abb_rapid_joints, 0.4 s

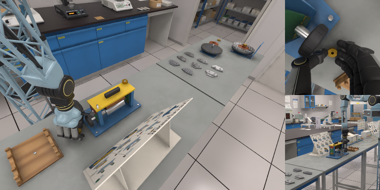R joints 53 77 11 117 38 -17 -1, 387 -288 24, 0 0 -100, 7 -100 0, 24, tips 0 -25 176, 30 20 178, 0 22 179, -30 19 178. Torso joints 883. Camera 700 -562 626, -8 70 -71, 97 20 9
MoveAbsJ [52.8,77.2,10.5,116.5,37.6,-17.1,-1.0], vmax, fine, tool0;
g_MoveTo 23.9;
Set_thumb [0.0,-24.8,176.0];
Set_index [30.3,19.9,178.2];
Set_middle [0.0,22.5,178.6];
Set_ring [-30.3,19.1,178.2];
Set_torso [882.7];

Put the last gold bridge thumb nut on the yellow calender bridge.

MoveAbsJ [52.5,76.3,10.5,117.2,37.9,-16.8,-0.9], vmax, fine, tool0;
g_MoveTo 6.0;
Set_thumb [0.0,-3.2,166.7];
Set_index [30.3,9.5,173.7];
Set_middle [0.0,9.8,173.3];
Set_ring [-30.3,8.3,173.7];
